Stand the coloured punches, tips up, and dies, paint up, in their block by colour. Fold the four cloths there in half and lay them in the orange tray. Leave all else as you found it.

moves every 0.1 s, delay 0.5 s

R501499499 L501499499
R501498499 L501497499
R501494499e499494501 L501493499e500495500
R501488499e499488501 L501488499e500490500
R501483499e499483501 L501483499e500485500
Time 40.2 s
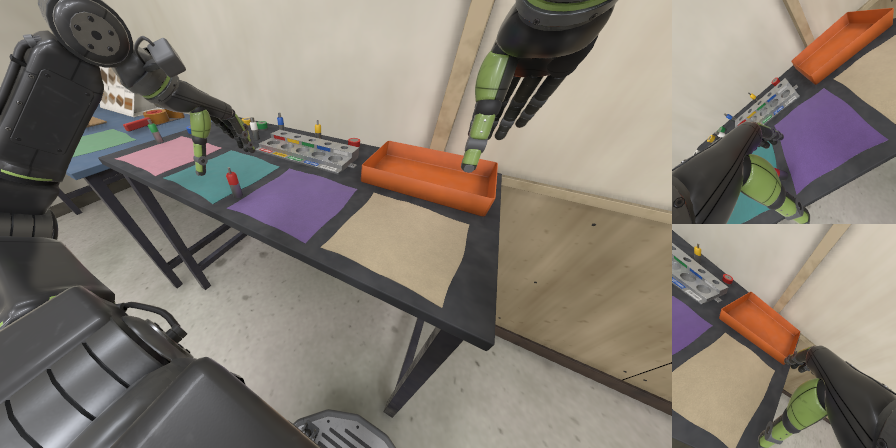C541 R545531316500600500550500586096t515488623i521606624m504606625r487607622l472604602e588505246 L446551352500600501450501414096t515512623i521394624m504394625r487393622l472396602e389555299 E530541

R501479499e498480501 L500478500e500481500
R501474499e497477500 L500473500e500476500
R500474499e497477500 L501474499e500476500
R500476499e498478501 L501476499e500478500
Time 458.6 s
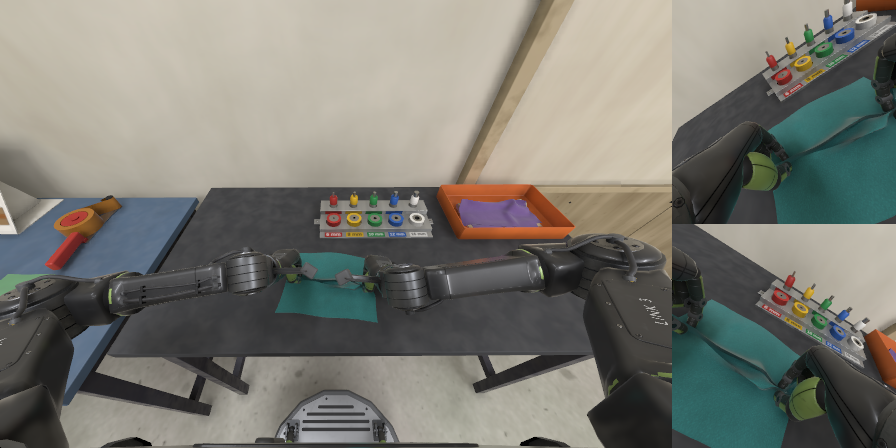C546 R520637319485599500505501600000t516539623i516556623m507545562r490543556l478542551e601575292 L473637324515599498495498400000t516453622i516438624m507455563r490457556l478458551e391587279 E500546

hold
hold
hold
Lt500494498
Ri501496499
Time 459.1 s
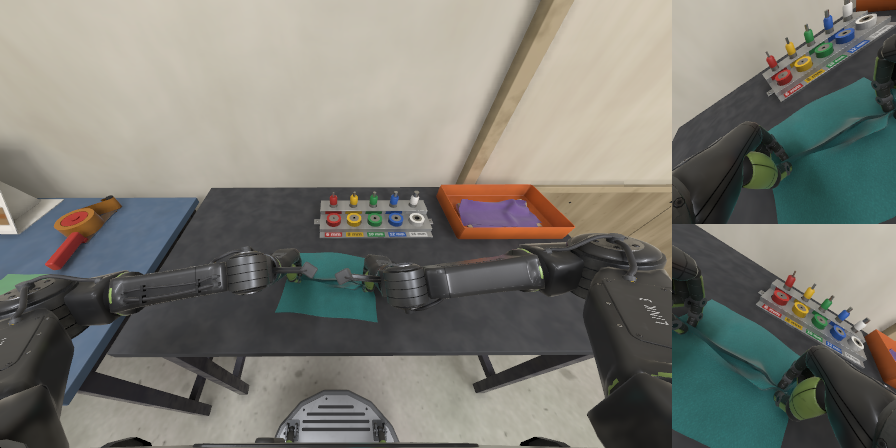C546 R520637319485599500505501600000t516539623i516555624m507545562r490543556l478542551e601575292 L473637324515599498495498400000t516453623i516437625m507455563r490457556l478458551e391587280 E500546

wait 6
R500500502t500507498
L500499501
R500499501 Lt500493498
R500498500 L501498500
R500497500 L501497498
R500496499t500507498 L500495498i500507498
R500494499 L500494499
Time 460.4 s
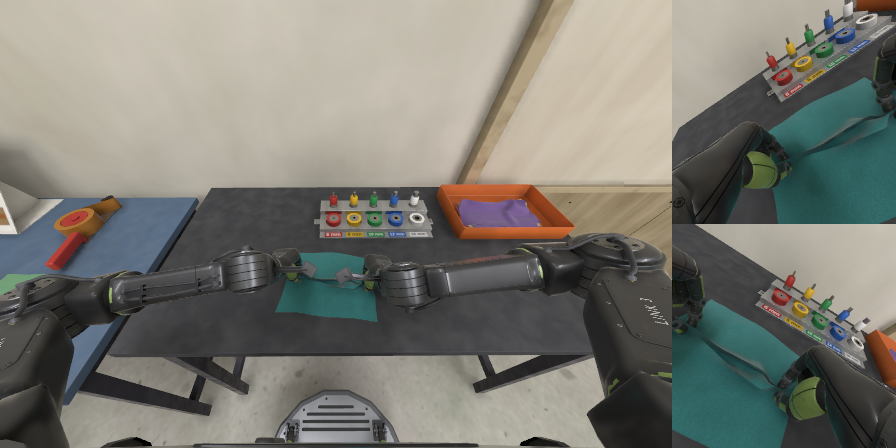C546 R520637319485599500505501600000t515539623i517555624m507545562r490543556l478542551e601575292 L473637324515599497495498400000t516452623i516437625m507455563r490457556l478458551e391587280 E500546

R500493499 L500493499i501507498
R500492499i500495498 L500493499
R500491499 L500492499
R500491499 L501491499
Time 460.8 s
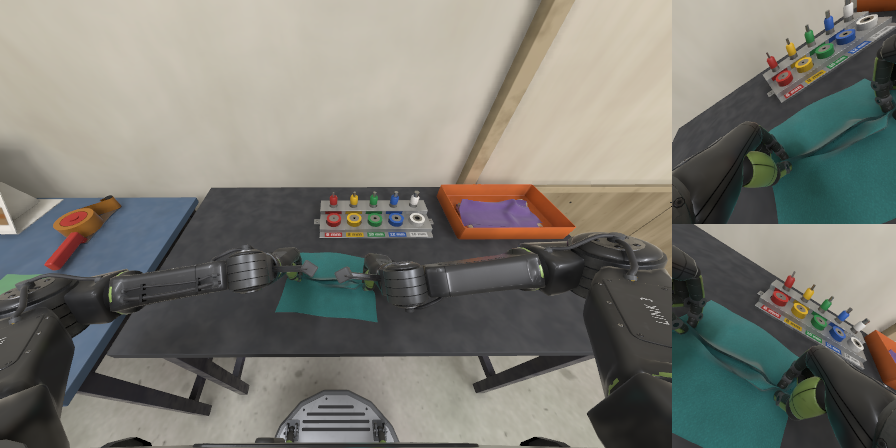C546 R520636319485599500506501600000t516540623i517555624m507545562r490543556l478542551e601575292 L473636324515599497495498400000t515451623i516436625m507455563r490457556l478458551e391587279 E500546

R501491499 L500491499
R501491499 L500491499
R500492499 L500491499
R500493499 L500492499e499493503
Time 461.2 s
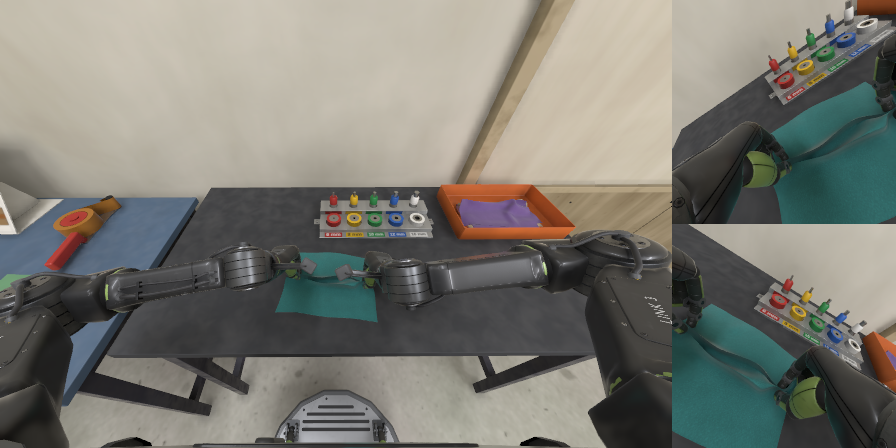C546 R520633319485599500506500600000t515540623i516556624m507545562r490543556l478542551e601573292 L473633324515599497495498400000t515451623i516437625m507455563r490457556l478458551e391586280 E500546

R500495499
hold
hold
hold
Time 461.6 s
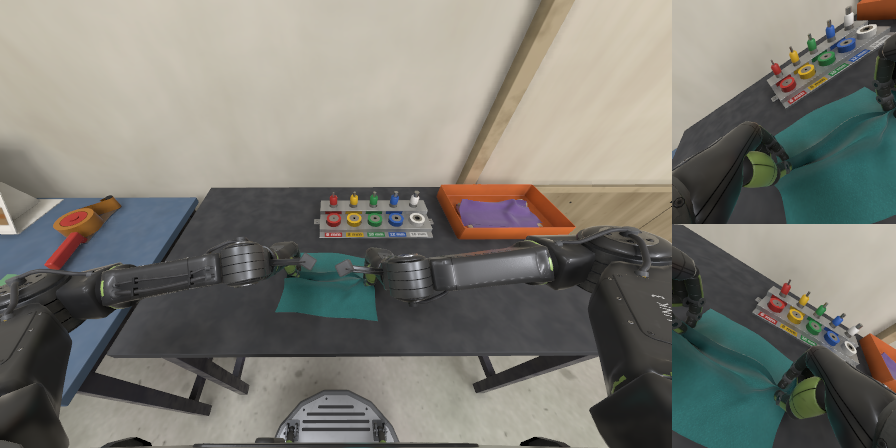C546 R520630319485599500506500600000t515540623i516556624m507545562r490543556l478542551e602572292 L473630324515599498495498400000t515452623i516437625m507455563r490457556l478458551e390584280 E500546

hold
hold
R500499499
hold
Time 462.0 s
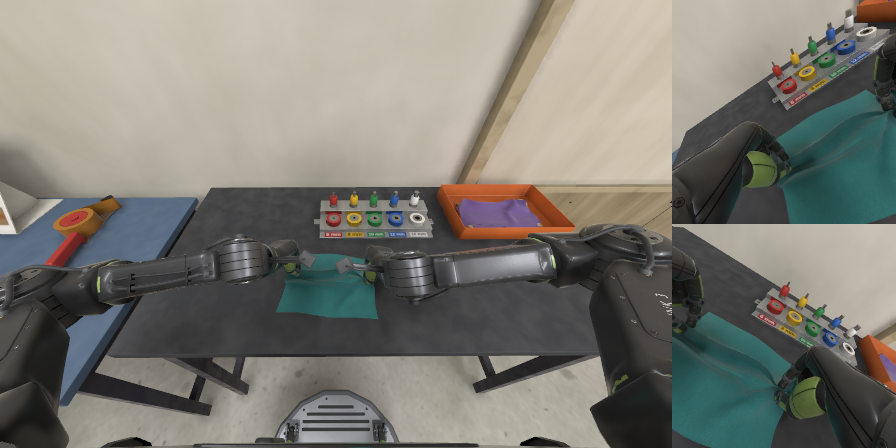C546 R520629319485599500506501600000t515540623i516556624m507545562r490543556l478542551e602571292 L473629324515599498495498400000t515452623i516437625m507455563r490457556l478458551e390583281 E500546

hold
hold
hold
hold
hold
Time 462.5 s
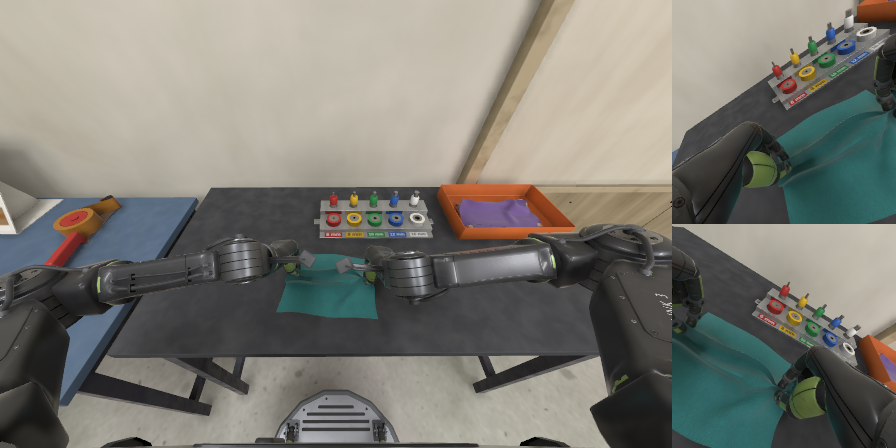C546 R520629319485599500506501600000t515540623i516556624m507545562r490543556l478542551e602571292 L473629324515599498495498400000t515452623i516437625m507455563r490457556l478458551e390583281 E500546

hold
hold
hold
hold
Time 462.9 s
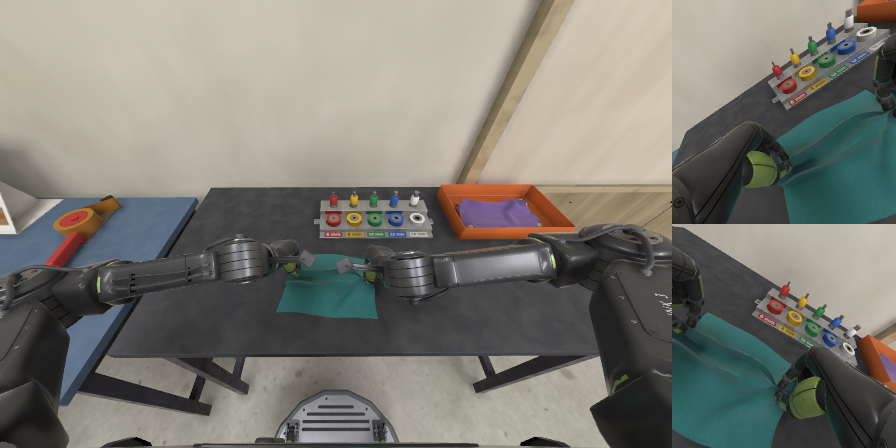C546 R520629319485599500506501600000t515540623i516556624m507545562r490543556l478542551e602571292 L473629324515599498495498400000t515452623i516437625m507455563r490457556l478458551e390583281 E500546

hold
hold
hold
hold
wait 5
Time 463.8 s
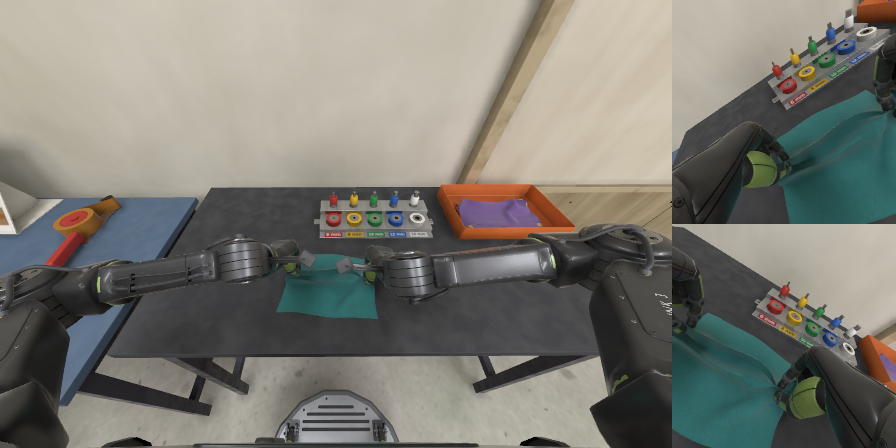C546 R520629319485599500506501600000t515540623i516556624m507545562r490543556l478542551e602571292 L473629324515599498495498400000t515452623i516437625m507455563r490457556l478458551e390583281 E500546

hold
hold
hold
hold
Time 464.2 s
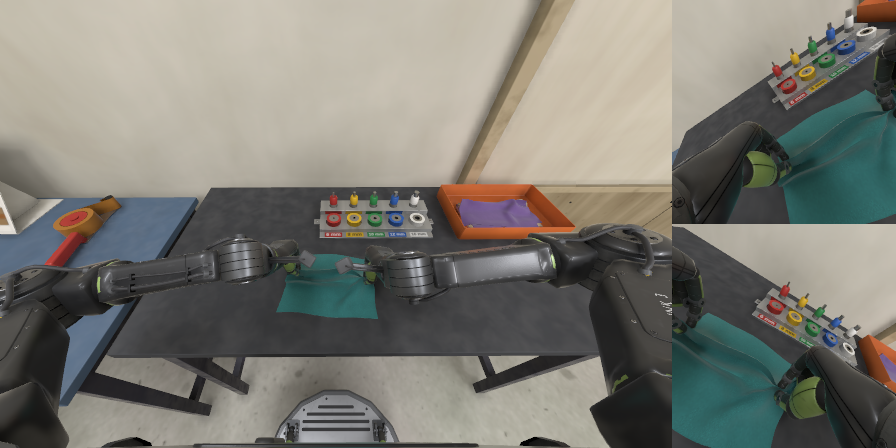C546 R520629319485599500506501600000t515540623i516556624m507545562r490543556l478542551e602571292 L473629324515599498495498400000t515452623i516437625m507455563r490457556l478458551e390583281 E500546

hold
hold
hold
hold
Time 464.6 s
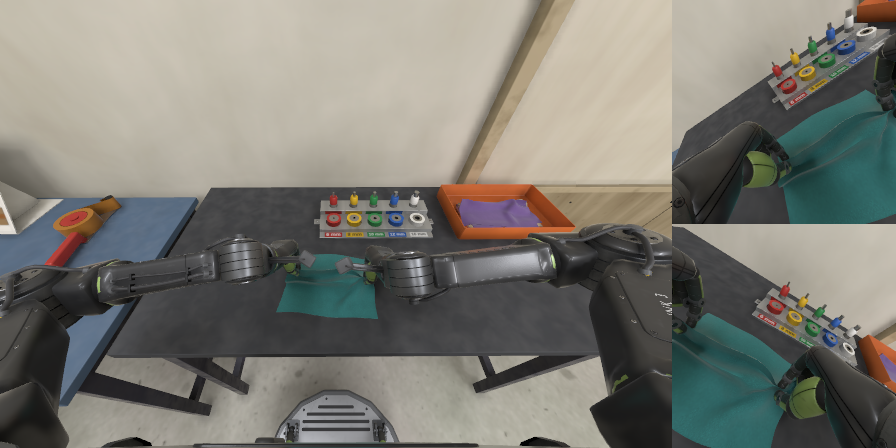C546 R520629319485599500506501600000t515540623i516556624m507545562r490543556l478542551e602571292 L473629324515599498495498400000t515452623i516437625m507455563r490457556l478458551e390583281 E500546

hold
hold
hold
hold
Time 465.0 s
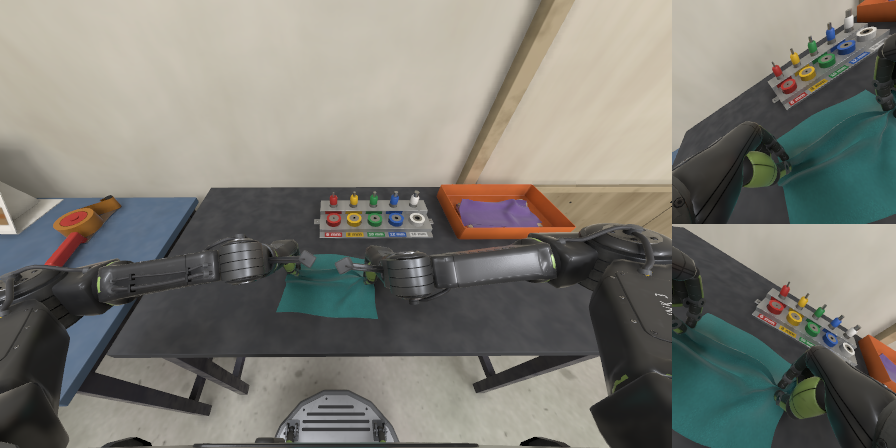C546 R520629319485599500506501600000t515540623i516556624m507545562r490543556l478542551e602571292 L473629324515599498495498400000t515452623i516437625m507455563r490457556l478458551e390583281 E500546

hold
hold
hold
hold
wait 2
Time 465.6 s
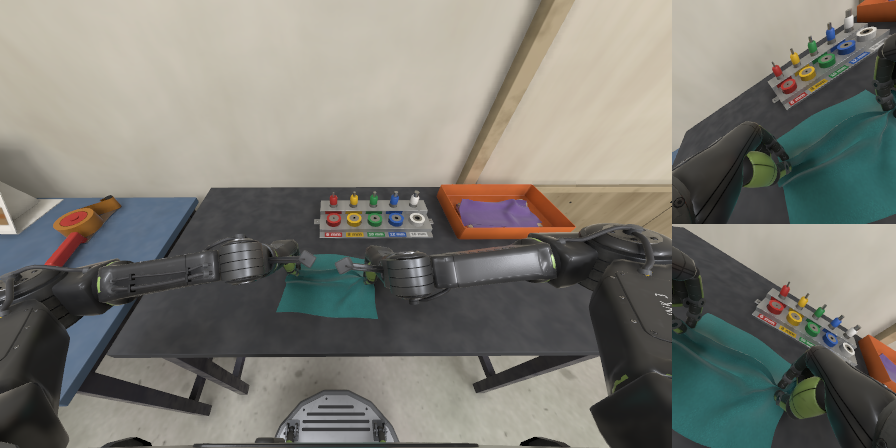C546 R520629319485599500506501600000t515540623i516556624m507545562r490543556l478542551e602571292 L473629324515599498495498400000t515452623i516437625m507455563r490457556l478458551e390583281 E500546

hold
hold
hold
hold
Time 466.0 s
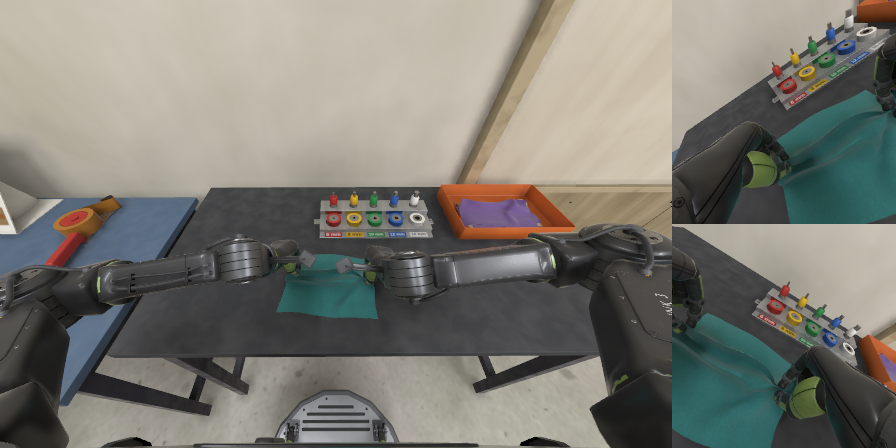C546 R520629319485599500506501600000t515540623i516556624m507545562r490543556l478542551e602571292 L473629324515599498495498400000t515452623i516437625m507455563r490457556l478458551e390583281 E500546

hold
hold
hold
hold
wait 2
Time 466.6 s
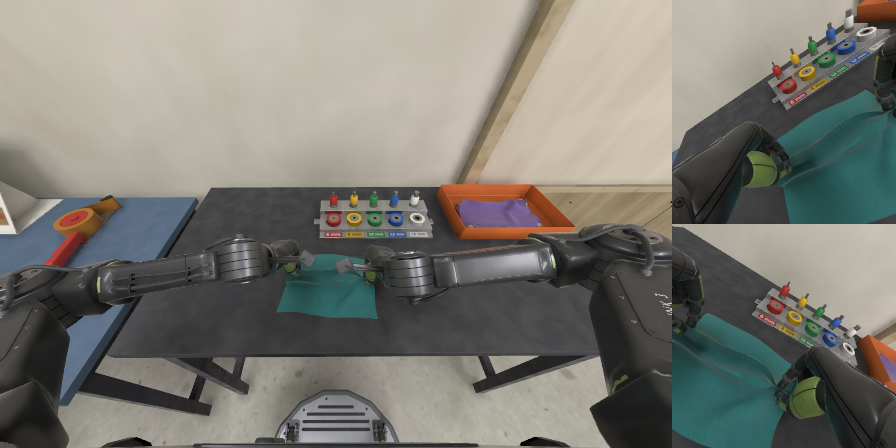C546 R520629319485599500506501600000t515540623i516556624m507545562r490543556l478542551e602571292 L473629324515599498495498400000t514452623i516437625m507455563r490457556l478458551e390583281 E500546

hold
hold
hold
hold
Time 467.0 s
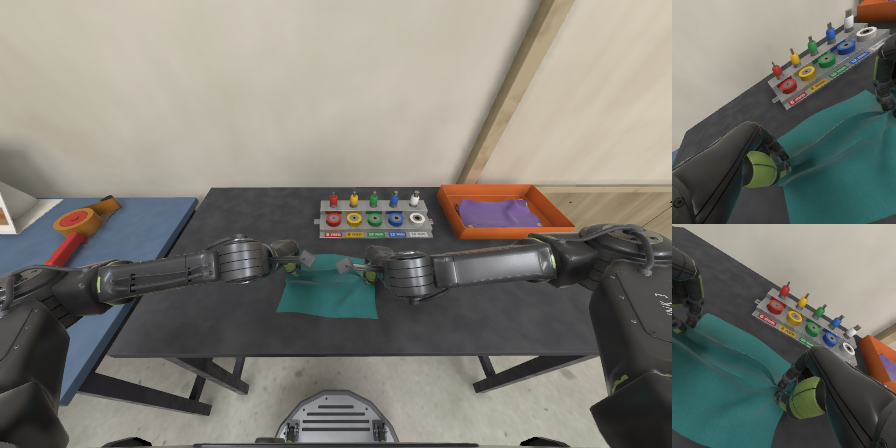C546 R520629319485599500506501600000t515540623i516556624m507545562r490543556l478542551e602571292 L473629324515599498495498400000t514452623i516437625m507455563r490457556l478458551e390583281 E500546

hold
hold
hold
hold
hold
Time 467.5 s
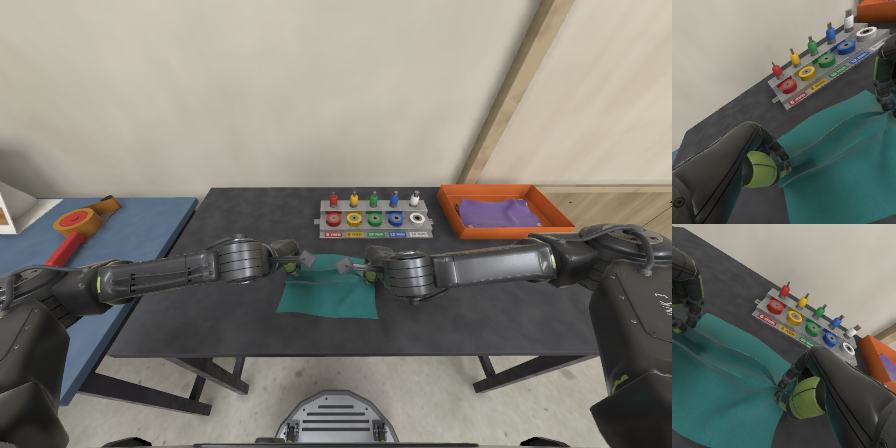C546 R520629319485599500506501600000t515540623i516556624m507545562r490543556l478542551e602571292 L473629324515599498495498400000t514452623i516437625m507455563r490457556l478458551e390583281 E500546

hold
hold
hold
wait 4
L501501500
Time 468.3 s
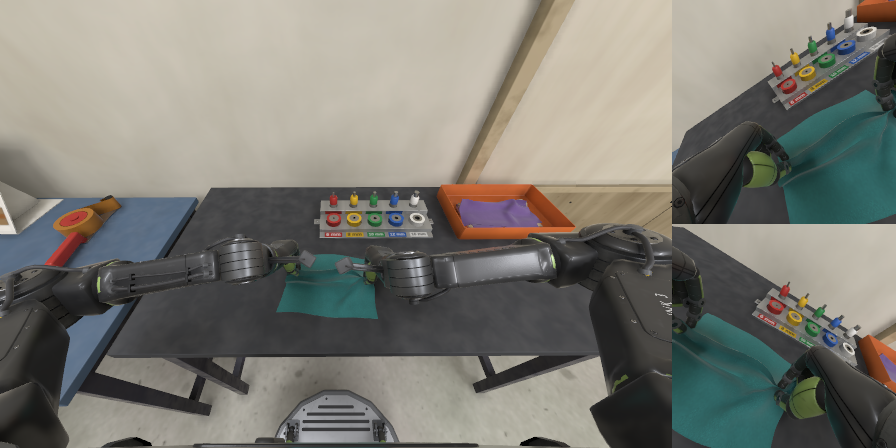C546 R520629319485599500506501600000t515540623i516556624m507545562r490543556l478542551e602571292 L473629324515599498495498400000t514452623i516437625m507455563r490457556l478458551e390583281 E500546

L501503500t501501500i500503499m500500502r500501502l500501501
L500505500t501514501i500498500m500501507r500503506l501502506
L500505500t501520501i499494501r500502509l501502505
L500504500t500521500m499501509r500502507l501501507
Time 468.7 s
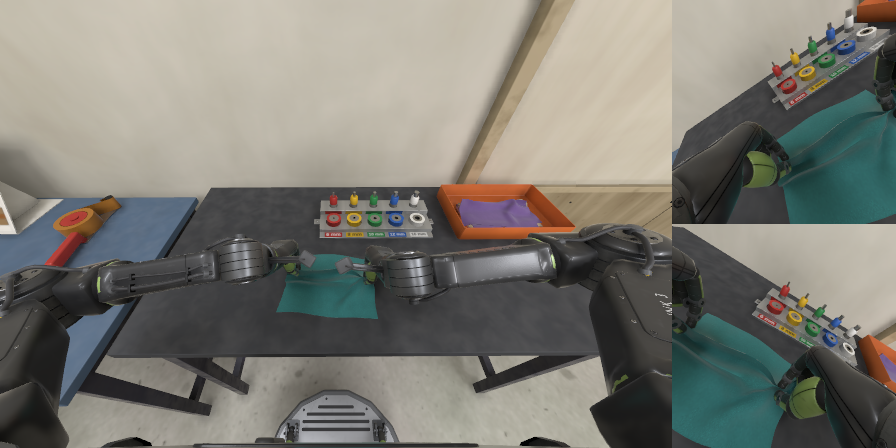C546 R520629319485599500506501600000t515540623i516556624m507545562r490543556l478542551e602571292 L473629324515599498495498400000t514452623i516437625m507455563r490457556l478458551e390583281 E500546

Lt500513500r500500504
L500500499m500501503r500500502l500501502
Lm500499502l500500501
L500498499
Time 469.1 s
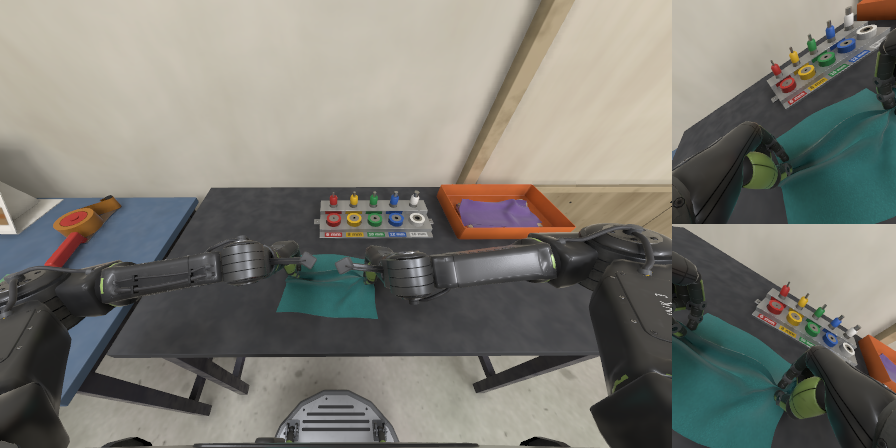C546 R520629319485599500506501600000t515540623i516556624m507545562r490543556l478542551e602571292 L473631324515599497495498400001t515462624i516435625m507456568r490459561l479460555e391584281 E500546

L500497499m500499501
L500494499
L500490499
L500487500
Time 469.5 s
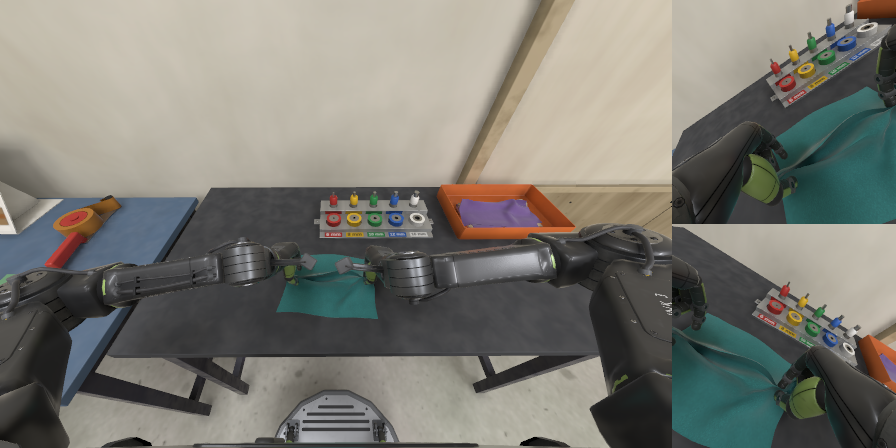C546 R520629319485599500506501600000t515540623i516556624m507545562r490543556l478542551e602571292 L473632324515599498495498400016t515475624i515431626m506457573r490460566l478461559e391584280 E500546

L500487500
L500492499
hold
hold
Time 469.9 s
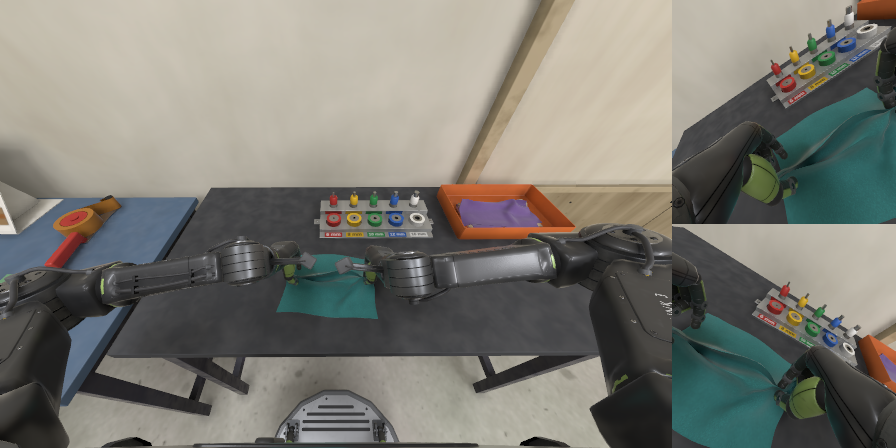C546 R520629319485599500506501600000t515540623i516556624m507545562r490543556l478542551e602571292 L473629324515599498495498400017t515475624i515431626m506456574r490459566l478461559e390583281 E500546

hold
L501497504
L501495509
L502495513
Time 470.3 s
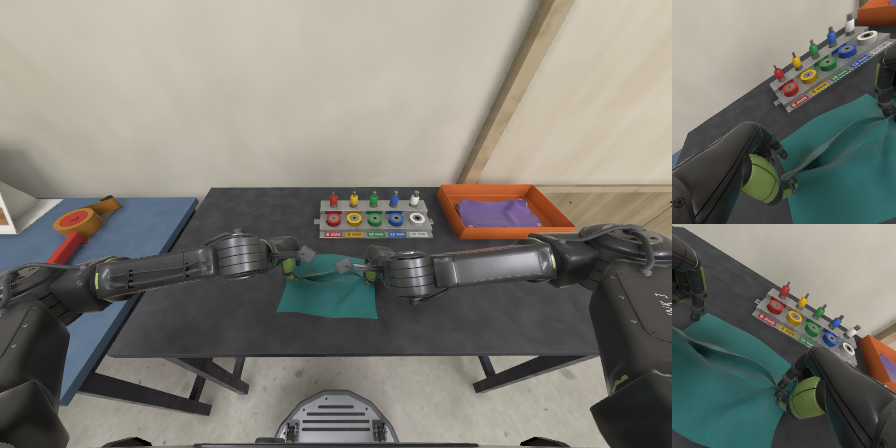C546 R520629319485599500506501600000t515540623i516556624m507545562r490543556l478542551e602571292 L473626324515599498495498400017t515475624i515431626m506456574r490459566l478461559e390582281 E500546

L502496515
L502497515503500500500
L502499513506500500500
L502501511507500500500
L502502511507500500500
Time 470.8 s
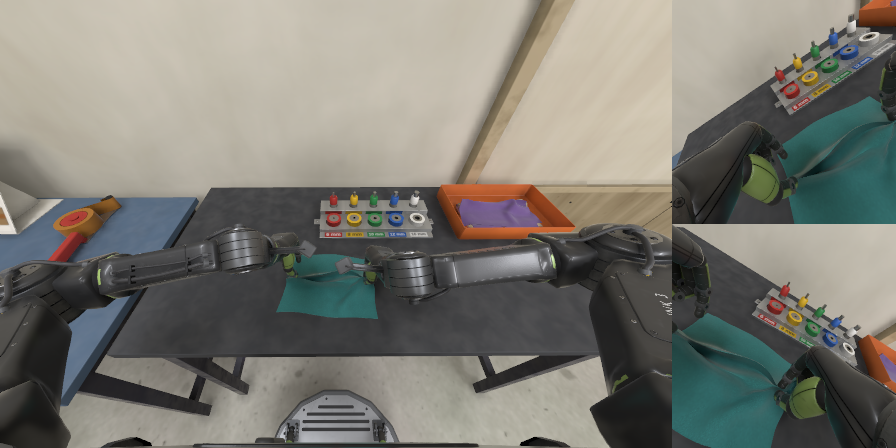C546 R520629319485599500506501600000t515540623i516556624m507545562r490543556l478542551e602571292 L473625328515599497495498400017t515475624i515431626m506456574r490459566l478461559e391581283 E500546

L502503512507500499500
L501503512507500499500
L501504511507500499500
L501507510506500499500e502503500
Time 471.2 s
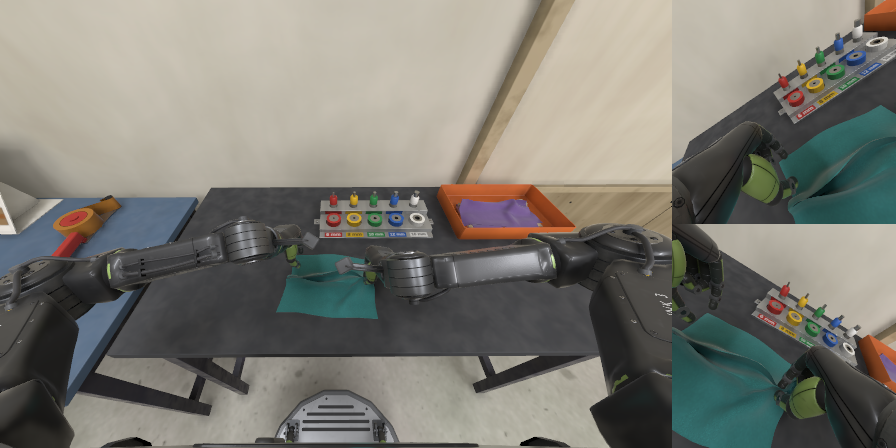C546 R520629319485599500506501600000t515540623i516556624m507545562r490543556l478542551e602571292 L474625334515599504495505400016t515475624i515431626m506456574r490459566l478461559e393582284 E500546

L501511508504500500500
L501513506
L501512504
L501509502
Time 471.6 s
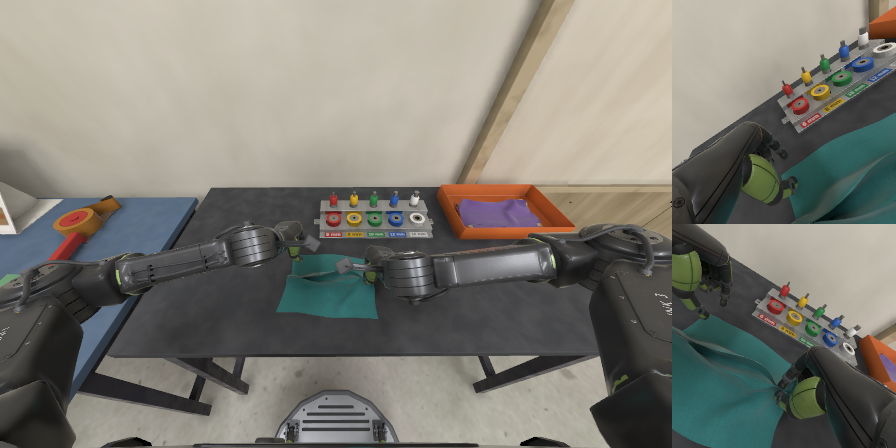C546 R520629319485599500506501600000t515540623i516556624m507545562r490543556l478542551e602571292 L474627340516598514494515401016t515475624i515431626m506456574r490459566l478461559e394585283 E500546

hold
L500501499
hold
hold
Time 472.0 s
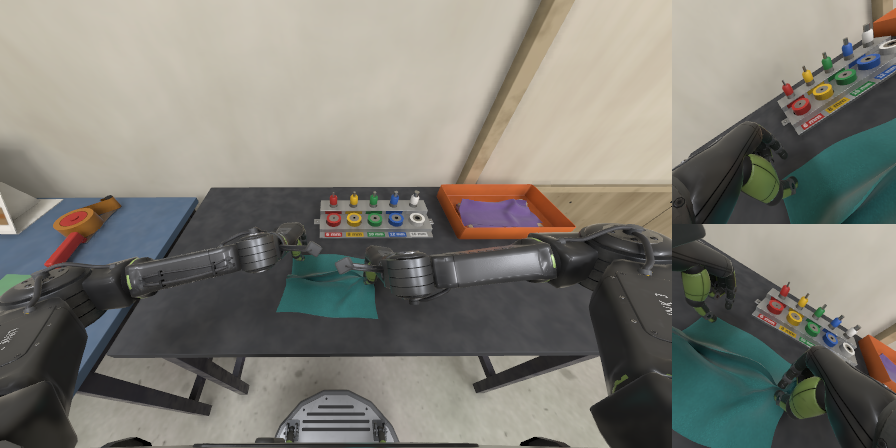C546 R520629319485599500506501600000t515540623i516556624m507545562r490543556l478542551e602571292 L475632344516597517494518402016t515475624i515431626m506456574r490459566l478461559e395587283 E500546

hold
L500502499
L500505499
L500506499
L500504499
L500502499
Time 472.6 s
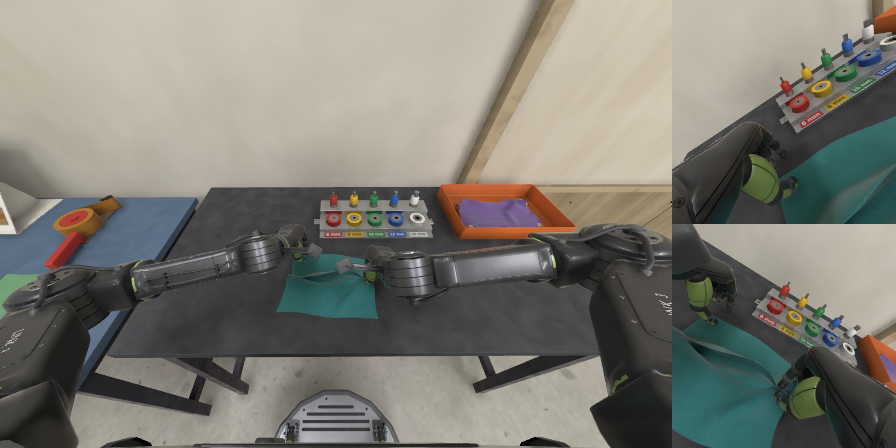C546 R520629319485599500506501600000t515540623i516556624m507545562r490543556l478542551e602571292 L475634344516597517494518402016t515475624i515431626m506456574r490459566l478461559e395587283 E500546

L500502500
L500502502
L500502504
L500502505
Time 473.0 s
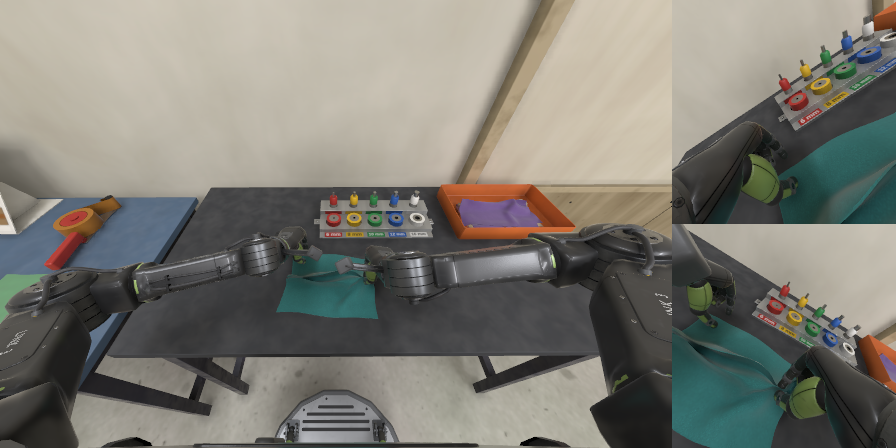C546 R520629319485599500506500600000t515540623i516556624m507545562r490543556l478542551e602571292 L475636344516597517494518402016t515475624i515431626m506456574r490459566l478461559e395588283 E500546

L500503506
L500503507t500496500
L500503507t500493500
L500504507t500490500
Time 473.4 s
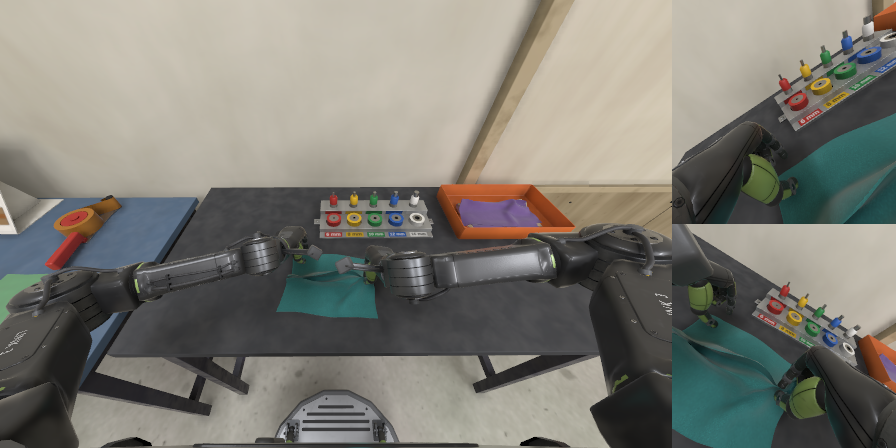C546 R520629319485599500506500600000t515540623i516556624m507545562r490543556l478542551e602571293 L475635345516597517494518402019t515478624i515431626m506456574r490459566l478461559e395588283 E500546

L500504507t501488499
L500505507t501486498
L500505508t501484498
L500504507t501487498
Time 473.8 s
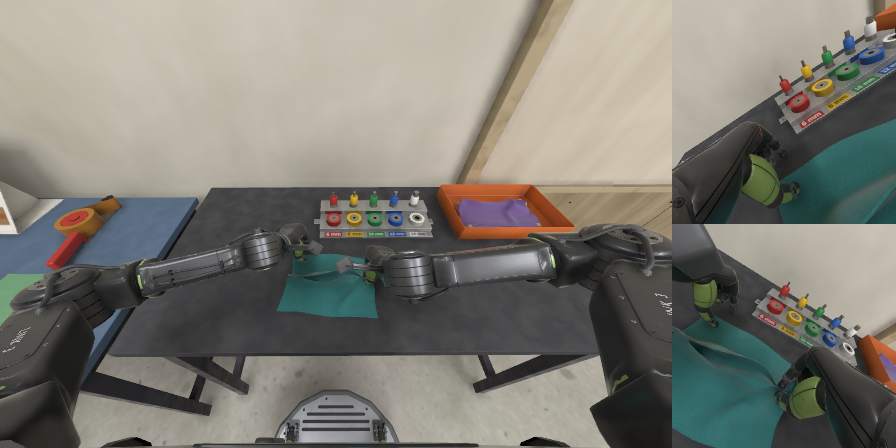C546 R520629320485599500506500600000t515540623i516556624m507545562r490543556l478542551e602571293 L475635348516597516494517402025t515483625i515431626m506456574r490459566l478461559e396588285 E500546

L500503506t500490498
L500502506
L500501505t500496499
L500501505t499499500
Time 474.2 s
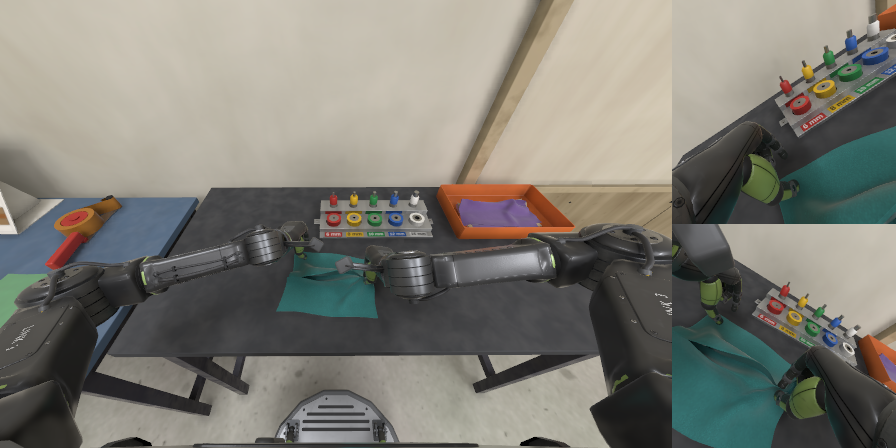C546 R520629320485599500506500600000t515540623i516556624m507545562r490543556l478542551e602571293 L475635350516597516494517402017t515476625i515431626m506456574r490459566l478461559e397588285 E500546

L500500505t499501500
Lt499501500
Lt499501500
Lt499501500
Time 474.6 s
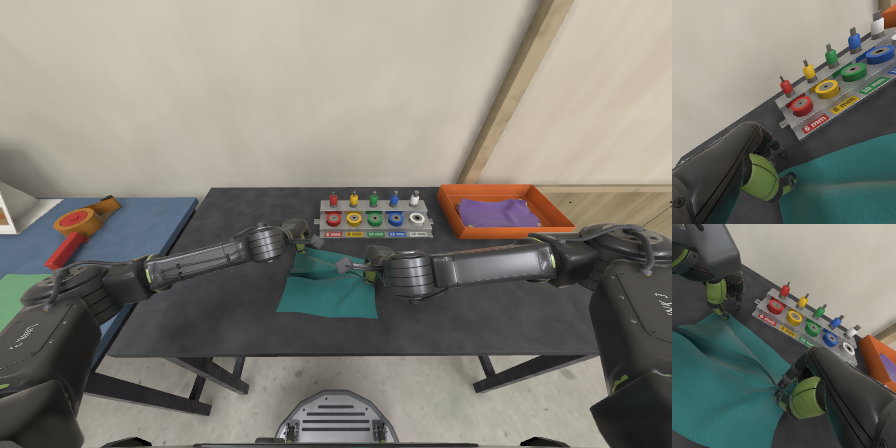C546 R520629319485599500506501600000t515540623i516556624m507545562r490543556l478542551e602571292 L475636352516597516494518402010t516469623i515431626m506456574r490459566l478461559e398588286 E500546

Lt499501500
Lt499501500
L499502502t499502500
L500502503
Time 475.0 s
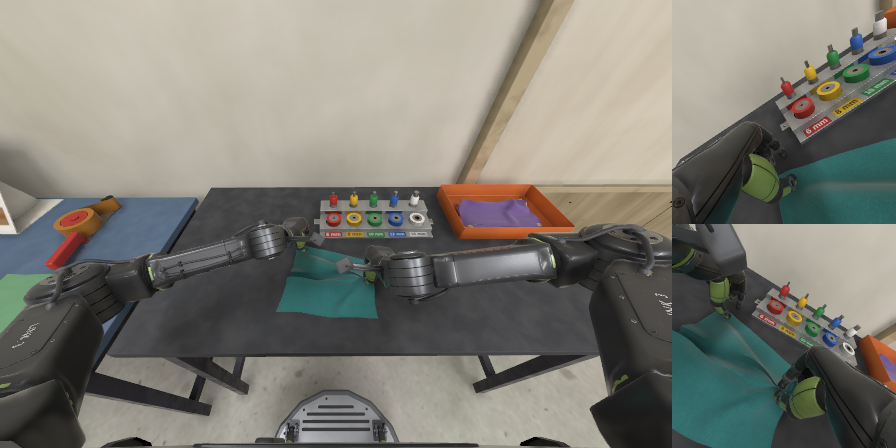C546 R520629319485599500506500600000t515540623i516556624m507545562r490543556l478542551e602571292 L475636354516597517494518402014t515473624i515431626m506456574r490459566l478461559e399588286 E500546

L500502504t499501501
L500502504
L499503504
L499503505
L499504505
L499504505t499494499
